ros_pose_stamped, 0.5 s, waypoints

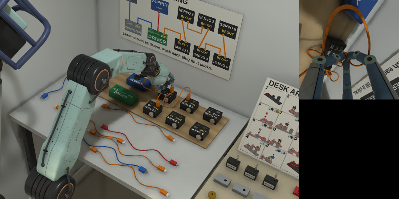R 678 5 86, 67 -6 -74, 74 6 67, 14, tips 0 -20 143, 13 -5 143, -10 -3 143. Base. Camera -564 -673 1152, 66 40 -64, 56 -83 5
pose: {position: {x: 0.6784, y: 0.0052, z: 0.0862}, orientation: {x: 0.648, y: 0.671, z: 0.229, w: 0.279}}
gripper: {position: 0.0136}
thumb: {thumb_x: 0.0000, thumb_y: -0.0198, thumb_z: 0.1434}
index: {index_x: 0.0134, index_y: -0.0050, index_z: 0.1432}
middle: {middle_x: -0.0097, middle_y: -0.0034, middle_z: 0.1428}
base: {forward: 0.0000, left: 0.0000, turn_left: 0.000}

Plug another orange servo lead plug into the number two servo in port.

pose: {position: {x: 0.6780, y: 0.0038, z: 0.0774}, orientation: {x: 0.646, y: 0.657, z: 0.283, w: 0.266}}
gripper: {position: 0.0298}
thumb: {thumb_x: 0.0000, thumb_y: -0.0194, thumb_z: 0.1436}
index: {index_x: -0.0224, index_y: -0.0096, index_z: 0.1169}
middle: {middle_x: 0.0234, middle_y: -0.0100, middle_z: 0.1177}
